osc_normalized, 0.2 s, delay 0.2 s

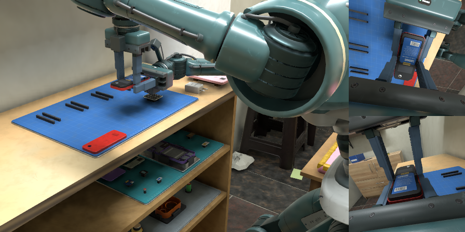R 502 55 95, 2 100 0, 100 -2 1, 47. L 502 55 121, 1 0 -100, -100 1 -1, 44. Base. Camera -154 793 458, 52 -75 -41, -82 -57 1

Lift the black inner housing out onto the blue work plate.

[0.000, 0.000, 0.000, 0.000, 0.000, 0.000, 0.33, 0.001, 0.002, 0.000, 0.000, 0.000, 0.000, 0.42, 0.000, 0.000, 0.000]
